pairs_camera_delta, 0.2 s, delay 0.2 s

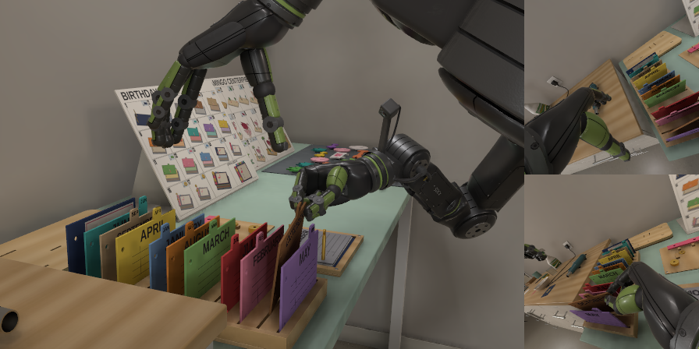R 61 50 786, -40 52 -76, -91 -11 40, 0, tips 14 41 124, 17 52 125, 7 44 67, -10 40 59, -21 40 53. L -40 -39 563, -2 97 23, 96 8 -27, 96, tips 15 12 123, 21 -106 124, 4 -106 125, -13 -107 122, -28 -104 102. Base. Camera 331, 2 -97 -23

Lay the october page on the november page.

R: position x=+34 y=-60 z=+77 rotation rx=-0.1 ry=+0.0 rz=-0.2 thumb thumb_x=+3 thumb_y=+23 thumb_z=-11 index index_x=+4 index_y=-23 index_z=-12 middle middle_x=+0 middle_y=+0 middle_z=-3 ring ring_x=+0 ring_y=+1 ring_z=-2 little little_x=+0 little_y=+1 little_z=-2 | L: position x=+0 y=-1 z=+1 rotation rx=-0.1 ry=+0.0 rz=+0.1 | base forward=+0 left=+0 turn_left=+0.0
